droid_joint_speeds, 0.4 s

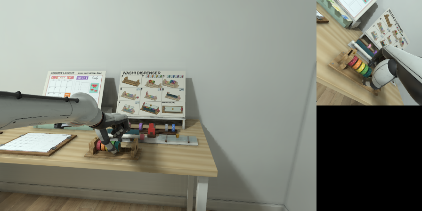R joints -3 -17 122 -26 26 4, 600 4 825, 28 -17 -95, 96 7 27, 29, tips 21 31 177, 21 102 178, 9 61 101, -14 57 87, -31 56 79. Torso joints 171. Base. Camera -17 -298 1169, 95 18 -25, 18 -98 -1

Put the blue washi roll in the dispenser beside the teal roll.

[0.02, 0.00, -0.23, 0.12, 0.25, -0.28, 0.79, 0.000, 0.000, 0.000, 0.000, 0.000, 0.000, -0.002, 0.000, 0.006, 0.000, -0.002, 0.011, 0.002, -0.004, 0.010, 0.000, 0.000, 0.000, 0.000]
